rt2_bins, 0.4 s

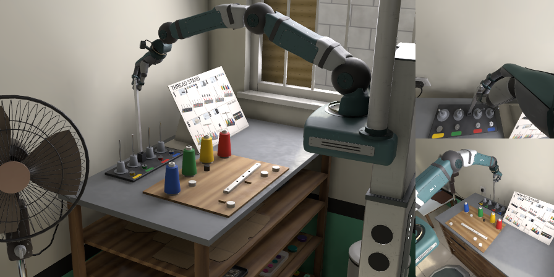R 837 -25 310, 9 34 -94, 85 -52 -11, 4, tips 15 38 125, 25 58 126, 6 56 124. Base. Camera -328 1674 846, 43 -84 -34, -89 -46 0

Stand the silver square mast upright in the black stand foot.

0 129 126 128 129 131 125 255 128 128 128 128 128 128 128 128 128 128 128 128
